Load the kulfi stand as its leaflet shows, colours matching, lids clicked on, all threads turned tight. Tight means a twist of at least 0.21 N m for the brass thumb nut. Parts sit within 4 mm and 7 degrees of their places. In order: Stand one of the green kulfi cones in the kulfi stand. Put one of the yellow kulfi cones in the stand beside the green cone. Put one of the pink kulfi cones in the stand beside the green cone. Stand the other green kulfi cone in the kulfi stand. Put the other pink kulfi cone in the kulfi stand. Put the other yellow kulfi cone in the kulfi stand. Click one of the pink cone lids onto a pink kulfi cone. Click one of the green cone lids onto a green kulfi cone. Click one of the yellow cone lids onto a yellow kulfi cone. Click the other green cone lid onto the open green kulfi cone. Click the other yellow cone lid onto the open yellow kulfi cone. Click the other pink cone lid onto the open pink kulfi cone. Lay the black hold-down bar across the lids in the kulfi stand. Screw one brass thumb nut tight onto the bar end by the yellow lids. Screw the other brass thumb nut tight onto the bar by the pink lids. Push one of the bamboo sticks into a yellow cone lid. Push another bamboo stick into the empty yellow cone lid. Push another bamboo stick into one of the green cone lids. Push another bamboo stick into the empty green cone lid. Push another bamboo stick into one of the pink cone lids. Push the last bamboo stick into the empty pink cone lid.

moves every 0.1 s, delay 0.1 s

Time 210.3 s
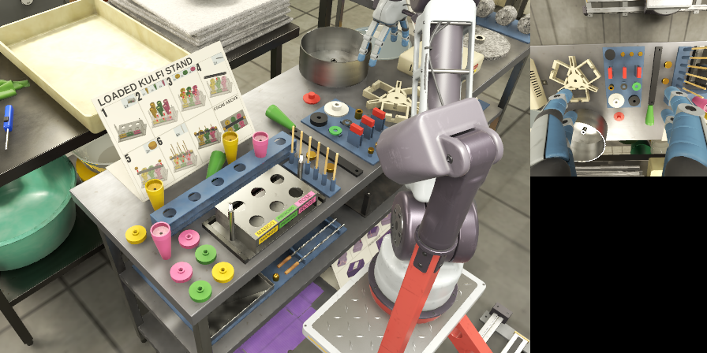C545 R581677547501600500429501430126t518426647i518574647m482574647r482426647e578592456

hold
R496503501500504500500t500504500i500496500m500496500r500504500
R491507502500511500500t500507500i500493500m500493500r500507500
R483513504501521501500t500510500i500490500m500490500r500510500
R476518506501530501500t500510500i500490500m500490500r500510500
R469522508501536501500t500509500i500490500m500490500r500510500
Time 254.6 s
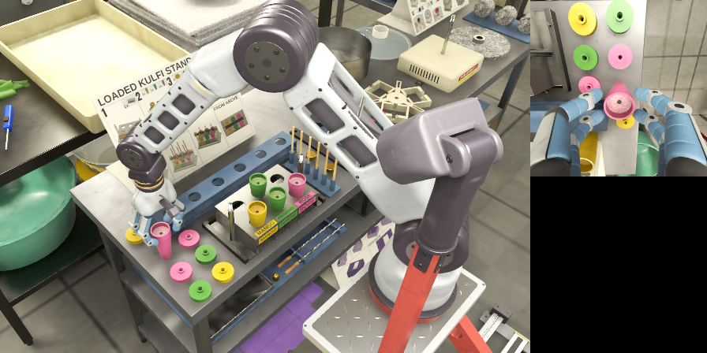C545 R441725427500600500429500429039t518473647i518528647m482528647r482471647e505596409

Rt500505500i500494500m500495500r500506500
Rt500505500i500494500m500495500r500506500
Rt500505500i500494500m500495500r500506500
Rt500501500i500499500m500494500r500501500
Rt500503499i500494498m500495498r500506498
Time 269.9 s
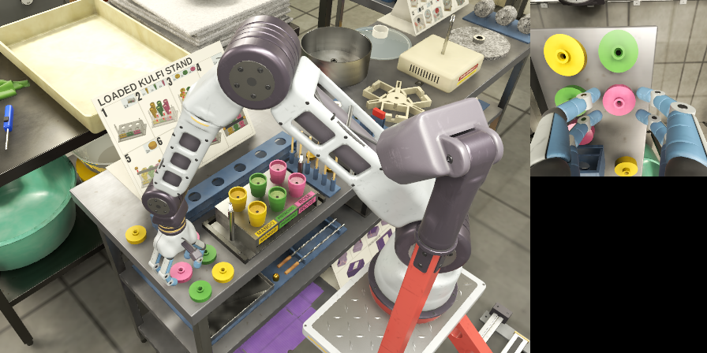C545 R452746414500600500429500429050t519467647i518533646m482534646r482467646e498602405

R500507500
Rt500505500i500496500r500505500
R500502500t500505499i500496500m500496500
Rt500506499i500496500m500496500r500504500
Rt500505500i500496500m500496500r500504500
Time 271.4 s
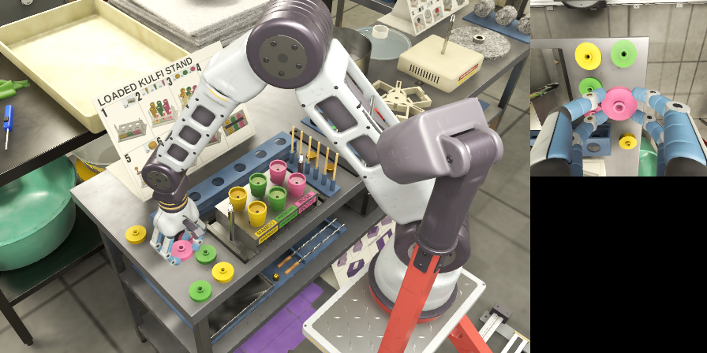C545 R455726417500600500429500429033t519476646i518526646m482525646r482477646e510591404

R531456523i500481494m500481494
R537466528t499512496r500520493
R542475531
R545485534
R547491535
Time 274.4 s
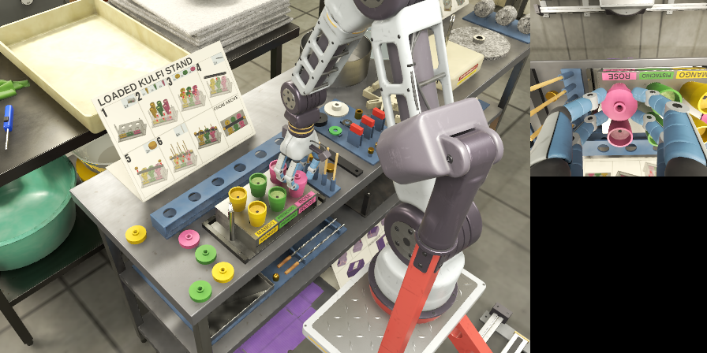C545 R522722467500600500429500429033t519477646i518526646m482525646r482477646e549578427

R500515499
R501510499t500509497i500485496m500485496r500515495
R501502499t500503499i500495499m500495499r500505499
R501496499t499500500i500500501m500500501r500500501
R501495499t499500500m500501500
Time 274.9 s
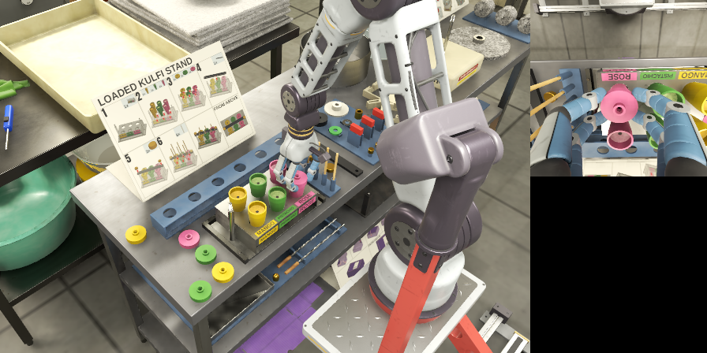C545 R522722467500600500429500429035t519475646i518527646m482526646r482476646e549579428

R500495500t500499500i500501500r500500499
Rm500501499r500500499
Rt500497500i500502499m500502500r500497499
Rt500497500i500502499m500503500r500497500
Ri500502499r500497500
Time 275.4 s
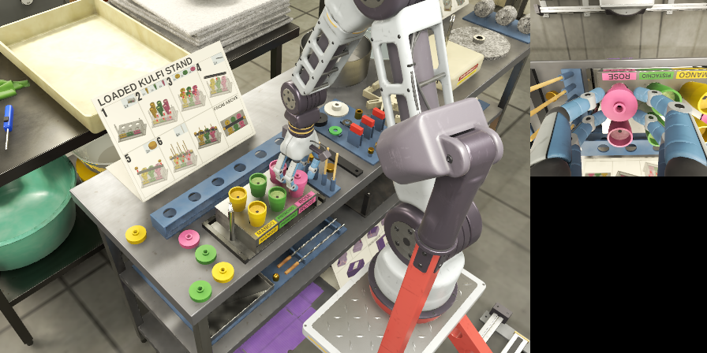C545 R522721467500600500429500429040t519473646i518529646m482528646r482474645e549578427

Ri500501500m500501500r500499500
Rt500499500r500498500
R500495500t499499500i500500501r500497501
R500485500t499498501m500501501
R497479496500502500500t499496501i500503501m500503501r500496501
R491479490500506500500
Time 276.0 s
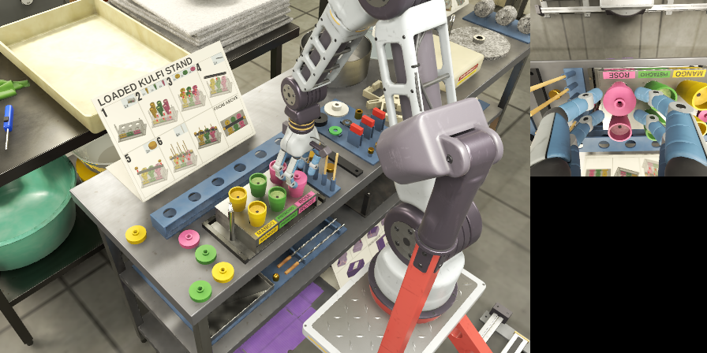C545 R521716467500600500429500430046t518469647i518531646m482531646r482469646e552576423

R481484480500510500500r500497500
R471490468500513500500m500502500
R464495460499515500500m500501500
R461496457499516500500
R460496456499516500500
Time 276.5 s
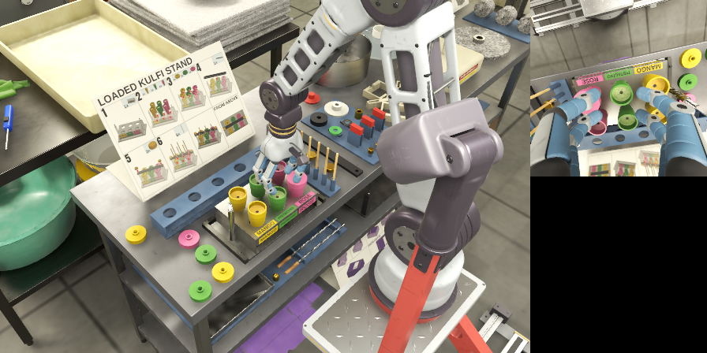C545 R507711450501600500414501448050t518467647i518533647m482533647r482466647e549573412

R460496455500516501500
R460497455500517501500
R460496455499517500500
R460498456499516500500
R460500456499516501500
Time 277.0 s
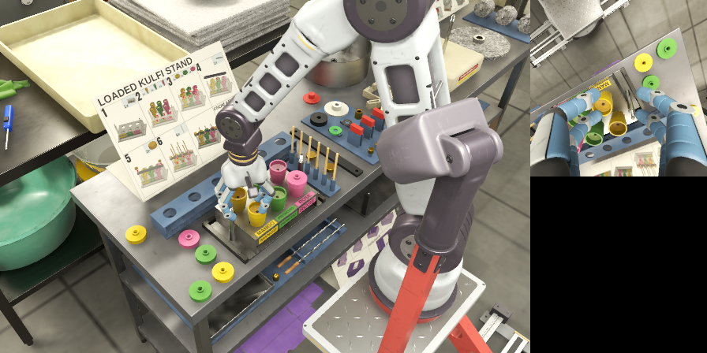C545 R487709427501600501403501476050t518467647i518533647m482533647r482466647e541574402

R460507456499517501500
R461515458499517501500
R465527463499516500500
R472539469499516500500
R479548477499516501500
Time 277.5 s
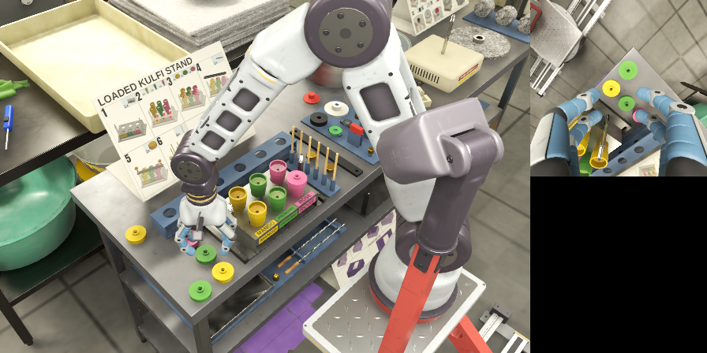C545 R469719406501600500400501505050t518467647i518533647m482533647r482466647e523581397

R486551485500516501500
R493545492500513501500
R497534497500509501500
R499519499500506501500
R500508500
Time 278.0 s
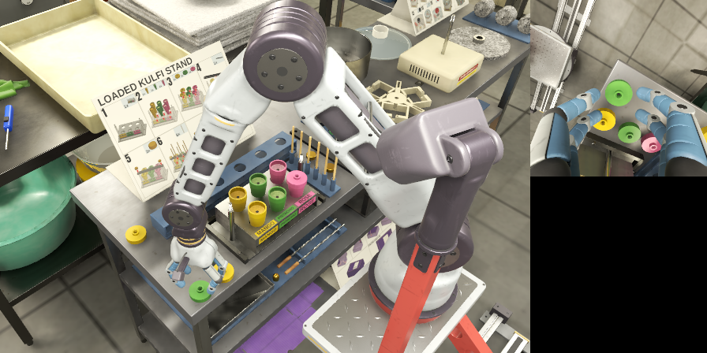C545 R465738402500600500403500525050t518467647i518533647m482533647r482466647e508591396

hold
R500500501
hold
hold
R501508499
R501517499
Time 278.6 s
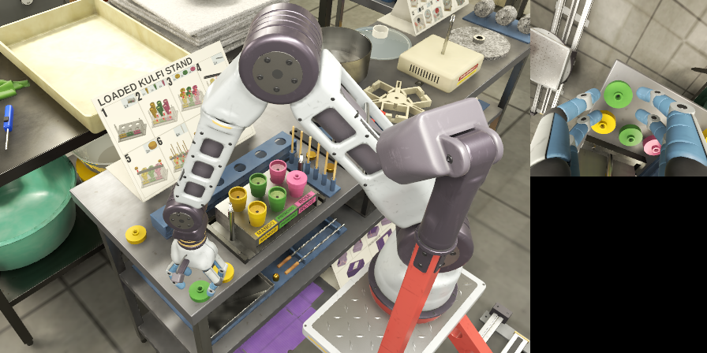C545 R465739402500600500403500526050t518467647i518533647m482533647r482466647e506593397

R500521500
R500518500t500502500i500498500m500498500r500502500
R500512500t500506500i500495500m500495500r500505500
R500507500
Rt500506499i500495500m500495500r500505500
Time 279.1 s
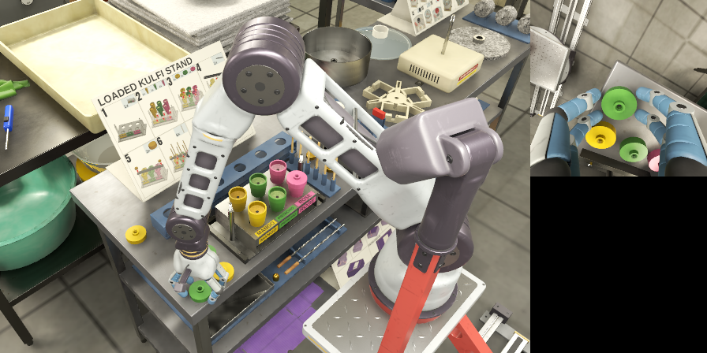C545 R465747401500600500403500526044t518470647i518531647m482531647r482468646e501598397

Rt500503500i500495500m500495500r500505500
Rt500501499i500495500m500495500
Ri500495500m500500501r500505500
R501503500i500495500m500501500r500505500
Ri500499500m500501500
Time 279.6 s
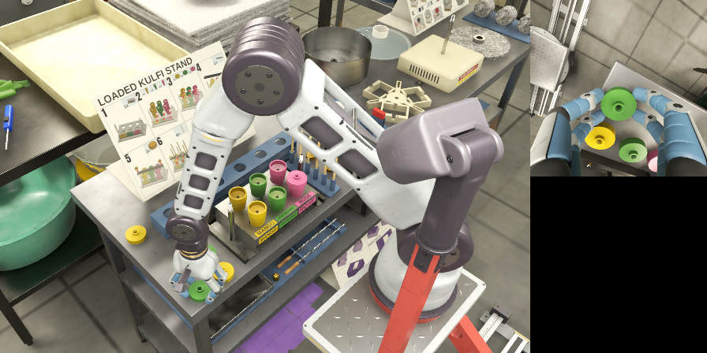C545 R465747401500600500403499526039t518472646i518527647m482528647r482472646e501598397

R501501500t500503500i500495499m500495499r500504499
R501493500499498499500t500509498i500487496m500486496r500512497
R501482500499496500500t500514496i500478493m500478493r500520494
R501465503500491500500t500515495i500478493m500479493r500522493
R503453507500487500500i500480494m500481494r500521493
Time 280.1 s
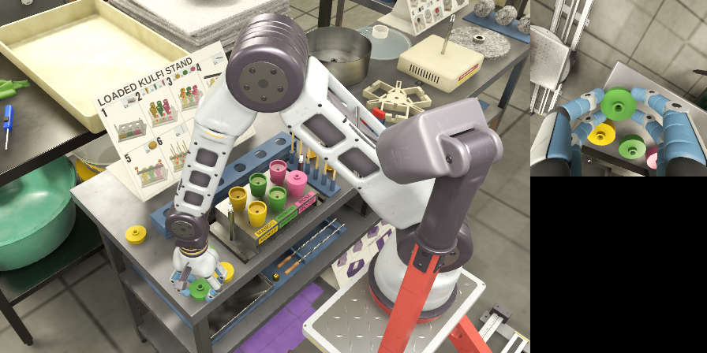C545 R465744401500600500403500523035t518474646i518525646m482525646r482474646e503596397

R507447513500484500500
R510449520500483500500
R515454530500482499500
R518461537500482499500
R522470543500482500500
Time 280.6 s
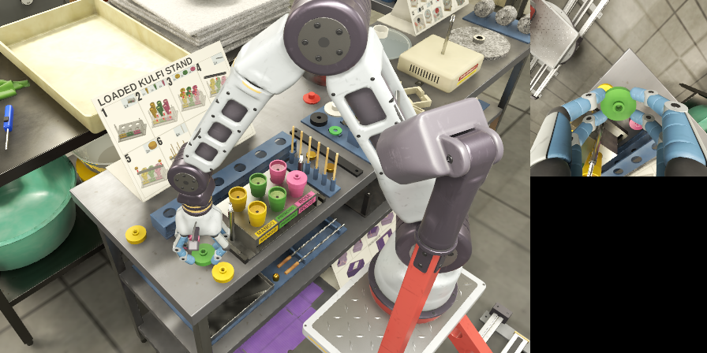C545 R470717412500600500400500492033t519475646i518524646m482524646r482475646e528579400

R524478547500482500500
R525485550501483500500
R525489551501483500500
R526492552501482499500
R527492552501482499500
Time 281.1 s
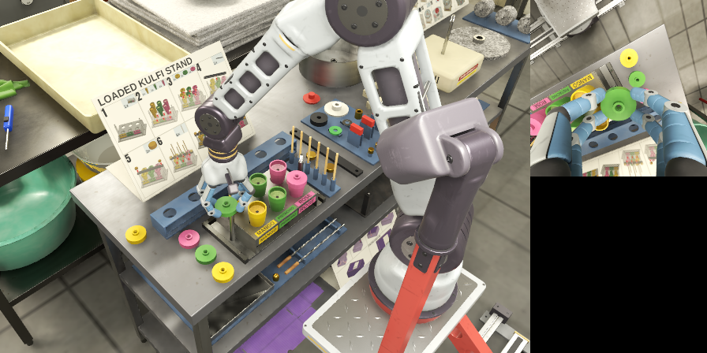C545 R481708435499600500407499465033t519475646i518524646m482524646r482475646e538576407

R526492552501482500500
R526494550500483500500
R522501544501485499500
R517508535501487499500
R510514520501490500500
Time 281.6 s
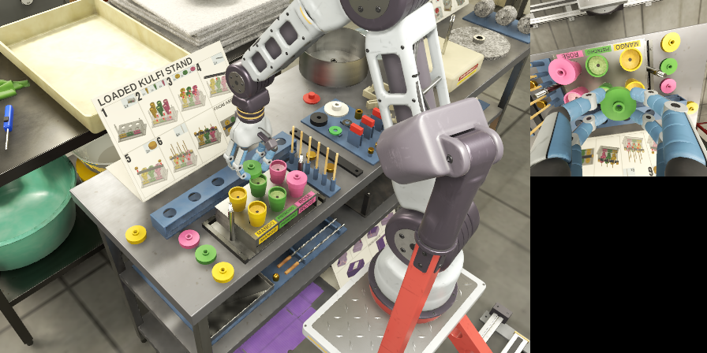C545 R495705462500600500423500436033t519475646i518524646m482524646r482475646e543577419

R505517509501493500500
R501511502501496500500
R500505501
hold
hold
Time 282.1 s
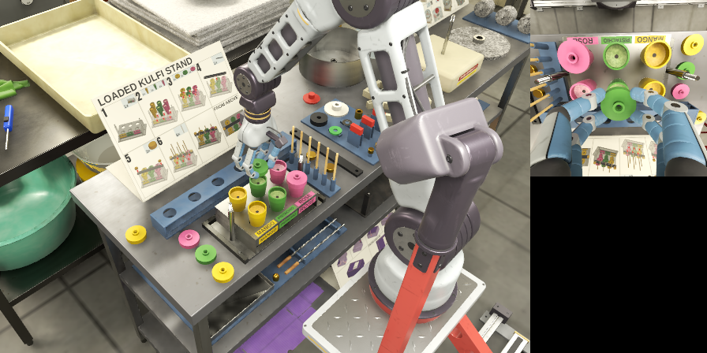C545 R497711466500600500429500429033t519475646i518524646m482524646r482475646e542578422

R500509500498500500500
R500518501496500500500
R500520502496500500500
R501515501
R501511500
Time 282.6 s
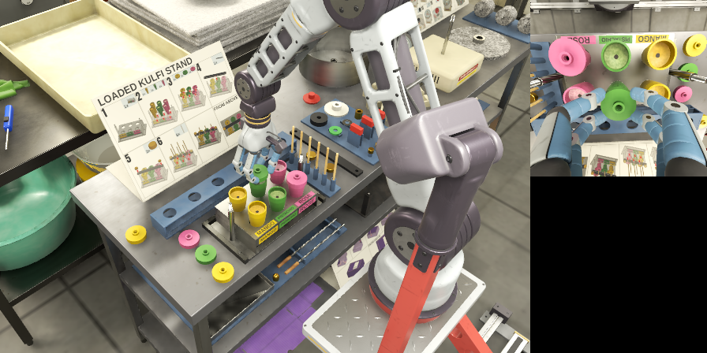C545 R497716466500600496429497429033t519475646i518524646m482524646r482475646e539581426

R500509500
R500509500
R500510500
R500512500
R500515500i501481494m501481494r501519494
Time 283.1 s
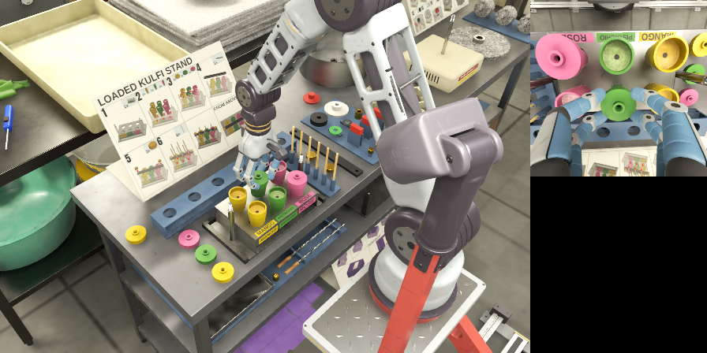C545 R497721467500600496429497429033t519475646i518524646m482524646r482475646e536583429

R500515500
R501511499t500509498i500484496m500485496r500515496
R501504499t500503499i500495499m500495499r500505499
R501498498t499500500i500501500m500501500r500500501
R500496499t499499500m500501500
